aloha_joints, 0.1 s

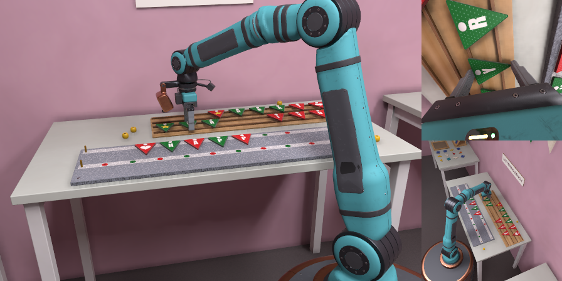R joints -21 12 100 0 68 -58, 707 253 28, 0 0 -100, -98 18 0, 82. Camera -554 694 499, 86 -36 -38, -39 -92 -3
[-0.373, 0.204, 1.742, -0.001, 1.195, -1.012, 0.74]

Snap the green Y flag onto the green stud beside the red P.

[-0.373, 0.196, 1.731, -0.002, 1.214, -1.012, 0.65]
